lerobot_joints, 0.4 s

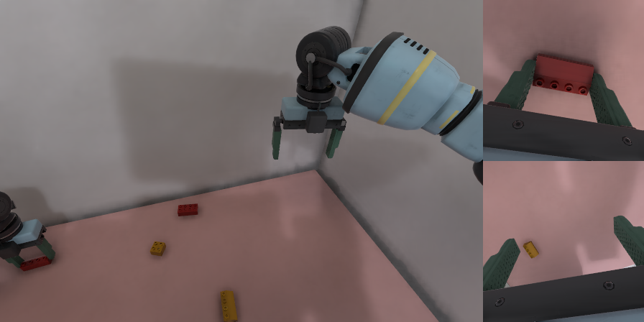R joints 113 23 -78 72 -92 102 -132, 588 -153 314, 0 0 -100, 0 -100 0, 110. L joints 90 55 -96 54 94 -64 15, 524 544 22, -1 0 -100, 29 -96 0, 63. Torso joints 448. Base. Camera 175 -3 633, 77 -3 -63, -3 -100 0
{"right_j1.pos": 113.0, "right_j2.pos": 23.5, "right_j3.pos": -78.1, "right_j4.pos": 71.9, "right_j5.pos": -92.5, "right_j6.pos": 102.4, "right_j7.pos": -131.6, "right_grip.pos": 100, "left_j1.pos": 90.1, "left_j2.pos": 54.9, "left_j3.pos": -95.6, "left_j4.pos": 53.7, "left_j5.pos": 94.2, "left_j6.pos": -64.4, "left_j7.pos": 15.4, "left_grip.pos": 57, "t1.pos": 448.4, "forward.pos": 0.0, "left.pos": 0.0, "turn_left.pos": 0.0}

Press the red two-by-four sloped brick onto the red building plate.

{"right_j1.pos": 112.9, "right_j2.pos": 23.5, "right_j3.pos": -78.2, "right_j4.pos": 72.0, "right_j5.pos": -92.5, "right_j6.pos": 102.4, "right_j7.pos": -131.6, "right_grip.pos": 100, "left_j1.pos": 93.0, "left_j2.pos": 57.2, "left_j3.pos": -98.4, "left_j4.pos": 56.5, "left_j5.pos": 95.2, "left_j6.pos": -65.1, "left_j7.pos": 13.0, "left_grip.pos": 48, "t1.pos": 448.9, "forward.pos": 0.0, "left.pos": 0.0, "turn_left.pos": 0.0}
